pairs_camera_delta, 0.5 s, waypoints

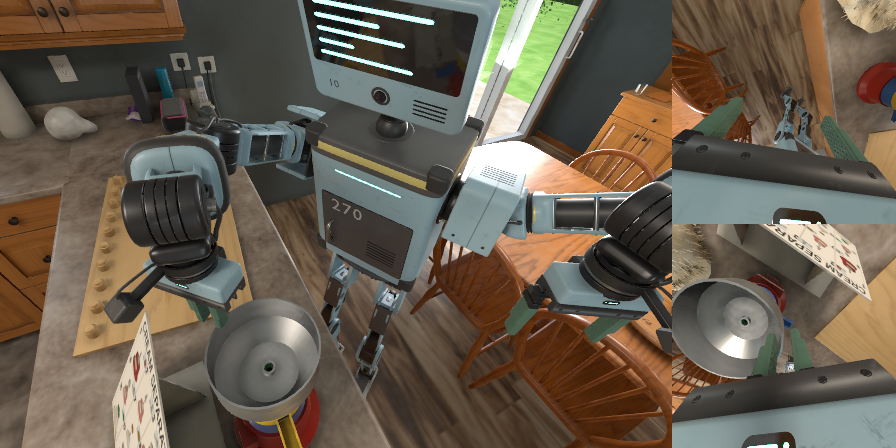R -186 138 472, -6 73 68, -95 -25 19, 20. L 320 154 461, -6 72 69, -100 -9 1, 110. Base. Camera 797, 6 -72 -69

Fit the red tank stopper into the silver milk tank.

R: position x=-92 y=-69 z=+54 rotation rx=+3.4 ry=-1.9 rz=-2.8 | L: position x=+0 y=+0 z=+0 | base forward=+0 left=+0 turn_left=+0.0
